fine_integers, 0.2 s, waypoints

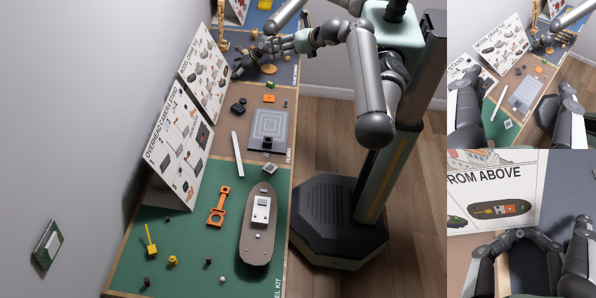R 640 -287 18, 62 -6 -78, -7 -100 3, 8, tips 0 -16 145, 23 93 138, 0 10 147, -23 93 137. L 390 158 460, 48 -60 -64, -83 -55 -11, 126, tips 0 76 145, 23 -74 147, 0 -74 147, -23 -74 147. Base. Camera 409 1374 1188, 12 -69 -72, -98 -18 1
63980,-28668,1799,29215,-887,10144,847,0,-1621,14480,2303,9256,13755,0,995,14654,-2303,9267,13749,38992,15773,46042,22566,-12817,11319,12610,0,7575,14485,2303,-7409,14653,0,-7409,14653,-2303,-7409,14653,0,0,0

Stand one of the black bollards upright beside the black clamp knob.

63951,-28577,2299,29269,-1173,9972,0,0,-874,14238,2303,8934,13945,0,-6,14196,-2303,8992,13949,39022,15754,46036,22566,-12813,11318,12610,0,7575,14485,2303,-7410,14652,0,-7410,14652,-2303,-7410,14652,-1,-7,3
